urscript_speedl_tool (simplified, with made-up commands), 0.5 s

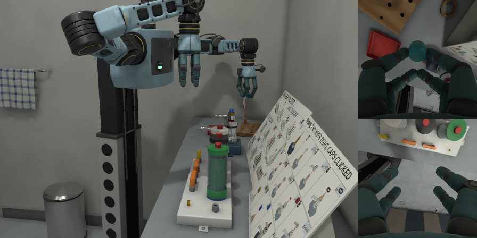R 29 115 931, -1 100 0, 6 0 -100, 56, tips 19 -36 131, 19 36 131, -19 36 131, -19 -36 131. L 313 241 1432, 1 100 0, 30 0 -95, 22, tips 18 19 130, 19 -19 131, -19 -6 127, -19 7 127. Base. Camera 464, 0 24 97, 100 0 0

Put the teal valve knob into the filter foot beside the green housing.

right: speedl(in_tool([0.000, 0.001, 0.000, 0.00, 0.00, 0.00]), a=5)
right: rq_move(125)
right: set_thumb([0.000, 0.000, 0.000])
right: set_index([0.000, 0.000, 0.000])
right: set_middle([0.000, 0.000, 0.000])
right: set_ring([0.000, 0.000, 0.000])
left: speedl(in_tool([-0.202, 0.122, -0.041, 0.00, 0.00, 0.33]), a=5)
left: rq_move(239)
left: set_thumb([0.000, 0.000, 0.000])
left: set_index([0.000, 0.000, 0.000])
left: set_middle([0.000, 0.000, 0.000])
left: set_ring([0.000, 0.000, 0.000])
set_base([0.000, 0.000, 0.000])
